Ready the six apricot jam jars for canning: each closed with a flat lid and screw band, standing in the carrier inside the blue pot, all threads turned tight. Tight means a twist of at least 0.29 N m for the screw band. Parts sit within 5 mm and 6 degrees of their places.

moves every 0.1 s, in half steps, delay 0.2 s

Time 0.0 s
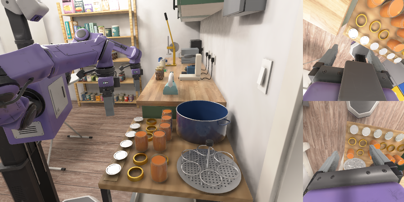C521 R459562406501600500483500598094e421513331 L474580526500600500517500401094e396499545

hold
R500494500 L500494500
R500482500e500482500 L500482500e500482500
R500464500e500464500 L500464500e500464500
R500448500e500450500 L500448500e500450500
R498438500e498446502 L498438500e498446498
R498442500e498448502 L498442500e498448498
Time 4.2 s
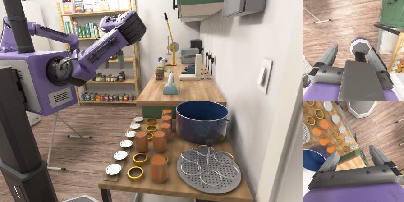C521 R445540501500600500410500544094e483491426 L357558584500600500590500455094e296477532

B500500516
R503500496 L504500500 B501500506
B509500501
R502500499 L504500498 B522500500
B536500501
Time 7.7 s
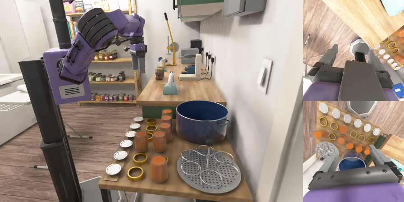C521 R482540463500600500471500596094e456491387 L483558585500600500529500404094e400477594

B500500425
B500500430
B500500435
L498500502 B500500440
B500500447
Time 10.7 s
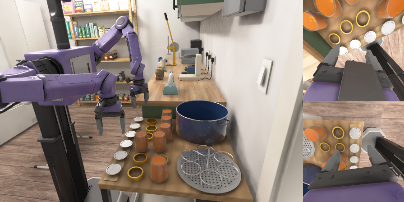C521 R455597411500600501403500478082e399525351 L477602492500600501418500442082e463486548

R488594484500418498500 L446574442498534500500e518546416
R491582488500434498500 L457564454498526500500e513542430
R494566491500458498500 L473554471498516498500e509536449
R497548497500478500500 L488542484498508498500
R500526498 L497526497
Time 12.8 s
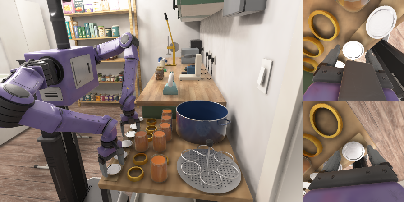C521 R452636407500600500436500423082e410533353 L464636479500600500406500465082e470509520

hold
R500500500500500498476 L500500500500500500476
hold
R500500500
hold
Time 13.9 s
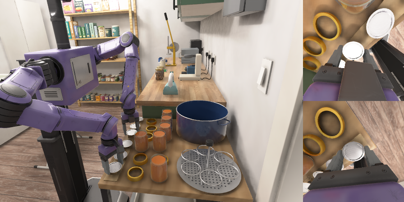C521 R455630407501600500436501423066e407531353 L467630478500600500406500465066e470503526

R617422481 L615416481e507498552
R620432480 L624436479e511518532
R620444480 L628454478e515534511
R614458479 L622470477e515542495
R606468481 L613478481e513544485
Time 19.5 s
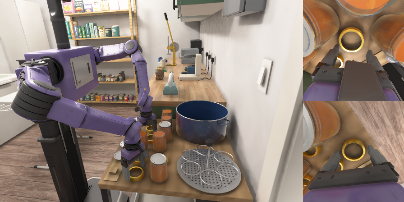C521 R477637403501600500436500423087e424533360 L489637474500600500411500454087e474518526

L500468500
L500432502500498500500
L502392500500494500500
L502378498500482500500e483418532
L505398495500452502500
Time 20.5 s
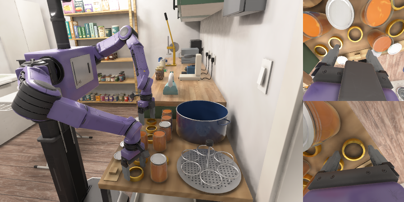C521 R477637403500600500436500423087e424533360 L491612473500600500456500410087e467497527

L512500491500404500500
L510500492500412500500
L508502492500426500500
R500500500 L507504492500440500500
L505510495500460500500
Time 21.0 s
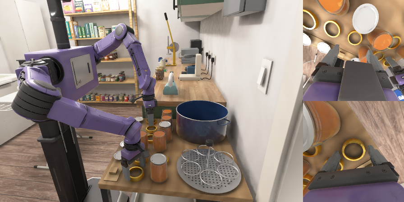C521 R477637403500600500436500423087e424533360 L494612470500600500529500404087e463495518

L504518499500478500500
hold
L500508500
hold
L498500500500500500500
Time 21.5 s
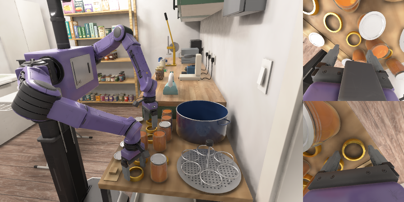C521 R477637403500600500436500423087e424533360 L495614469499600500547500411087e462497515

hold
hold
hold
R500504500 L500532500500500500495e512524499
R500508500500500502500 L500564500e524552499
R500512500 L500592500e529574494
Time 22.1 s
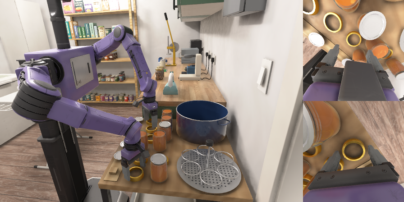C521 R477637403500600500436500423087e424533360 L495615469500600500547500411082e462498515

R502512500 L502596502500500498500e528578498
R500510500 L500586500e521572495
R500508500 L498570500
R498506500 L498552500
R500506500 L498538500e509536504
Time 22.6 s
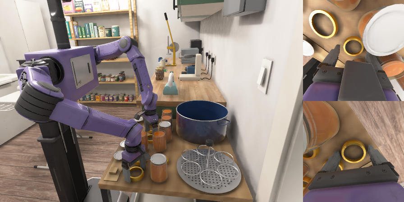C521 R477640403499600500436500423087e425534361 L494637469500600500547500412082e468514514

L500522500
hold
hold
hold
R498500500500498500478 L500500500500498500483
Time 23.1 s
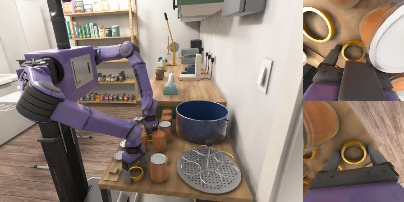C521 R477641403499600500436500423087e425535361 L494641469500600500547500412082e469519514

R500500500500496500500 L500500500500496500500
R500500500500494500500 L500500502500494500500
R500494500500494500500 L500496500500494500500
R500466500 L500470500500500500500
R500430500500494502500e476472483 L500438500500506500500
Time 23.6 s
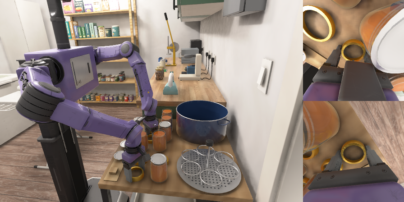C521 R477640403499600500439500421071e425535361 L494640470500600500550500413071e469519514

R502390502503472505500e469462478 L500402500
R507368503506442511500 L500380502
R536370496508416517500 L515372501502492498500
R568390491507404521500e545470527 L533382499505482493500e475428516
R595422487503408522500 L561412497512466487500e475458489
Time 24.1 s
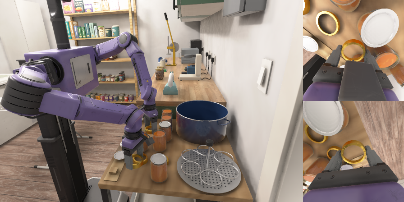C521 R480615402493600502472500404071e421526358 L496616470502600500550499413071e466502519

R606450487500418518500 L582442499517456482500e479488468
R597472487499432513500 L585468498517454482500e492516463
R581486488498446509500 L571482497515460482500e502532473
R551504491499464504500 L545500498510472488500e509534486
R528520496498480502500 L521516502507486492500e511532494
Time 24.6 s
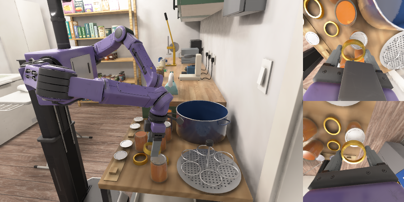C521 R500605399481598495526500404071e438525370 L511606469511599512572500431071e463500514

R510520498 L507518503
L502510500
hold
hold
hold
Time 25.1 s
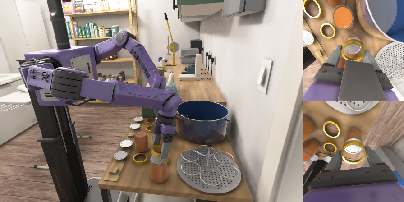C521 R504608399480598493535500406071e441527374 L514608469513598516577500436071e465504513

hold
hold
R500514500 L500516502e508512507
R498530498 L500530502500498500500e514526509
R498538500 L498538502e514530507
R498534500 L500534502
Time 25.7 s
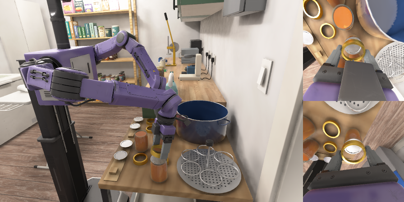C521 R504612399480598492535500406071e441528374 L514611469513598516577500436071e466506514

R496522499502500498500 L503522505498500500500
R489512496503500493500 L506512507495500503500
R489506496505500485500 L506504507488500509500
R493506497507500478500 L503506505481500514500
R498512498510500473500 L503512503478500519500
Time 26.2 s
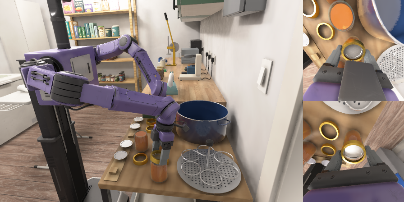C521 R502616398484599494535500406071e439530372 L515615470511599513577500436071e468510516

R498516500509500476500 L500518502479500517500
R498514500507500484500 L500514502486500511500
hold
R500504500
R500504500500500500504
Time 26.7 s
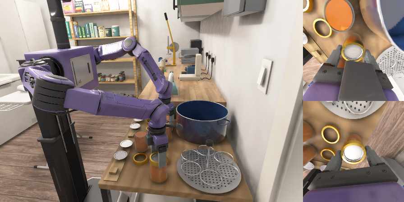C521 R502618398500600500535500406071e432531365 L515618471501600500577499436071e472514524

hold
hold
hold
R498506500500546500500 L498506500500546502500
R498508500500594500500e502496502 L498508500500592502500e511526524
R498508500500626500500e505494503 L500508500500624502500e513532530
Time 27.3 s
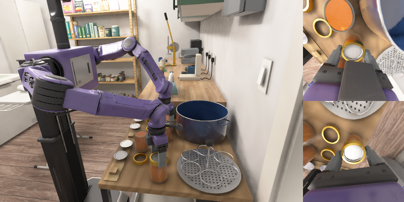C521 R502618398500600500520500402071e432531366 L515618471500600500566500425071e472514524

R500510500500630502500e505492505 L502508500500630502500e513536530
R500510500500630502500e508488507 L502508502500632502500
R498508500500632502500e508486507 L502508502500632502500
R498508500500632502500e508486507 L502508502500632502500
R498508500500632502500e508488507 L502508502500632500500
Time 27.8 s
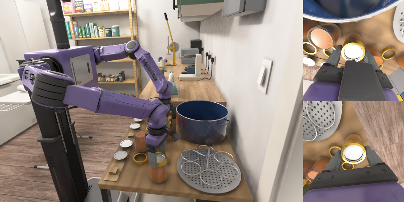C521 R502618398500600500434500425071e433528366 L515618470500600500480500402071e475521531

R498508500500632502500e508488507 L502508502500632500500
R498508500500632502500 L502508502500632500500
R498508500500632502500 L502508502500632500500
R498508500500632502500e508480510 L502508502500632500500e505528511
R498508500500632502500e508484510 L502508502502632500500e499532515
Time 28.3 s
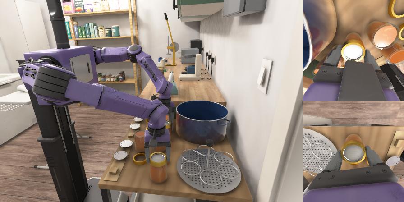C521 R502618398500600500405500530071e435524368 L515618471500600500402500478071e476527535

R498508500500632502500e509482512 L502508502500632500500e499534513
R498508500500632502500e511480514 L504508501500632500500e499528513
R498508500500632502500e512478516 L504508501500630500500e499528506
R500508502500632502500e514480517 L504508499500630498500e500528510
R500508502500632502500e514478519 L504508499500632498500e500528508
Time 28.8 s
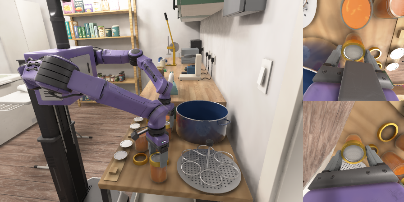C521 R502618398501600500468500595071e437519371 L515618471500600500425500566071e476533538

R500508502500632502500e515476521 L502508500500632500500e498526511
R500508500500632500500e515476523 L502508498500632500500e497524507
R500508500500632500500e516474525 L502508498500632500500e497524507
R500508500500632502500e517474529 L502508498500632500500e497524507
R500508500500632502500e519474533 L500508500500632500500e498524509
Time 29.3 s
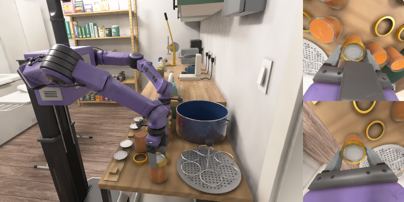C521 R502619398501600500566500575071e440513375 L515619471500600500519500598071e476538540

R500508500500632500500e518474535 L500508500500624500500e497522507
R500508500500632500500e518474537 L500508500500586500500
R500508500500632500500e519476539
R500508500500632500500
R500508500500624500500e525474558
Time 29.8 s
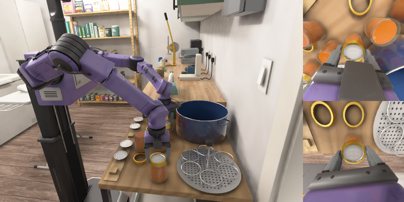C521 R502619398500600500598500481071e444506383 L515619471501600500583500556071e476541541

R502508500500586500500e521482549
hold
hold
hold
R500506500498502502511 L500506500500502502511
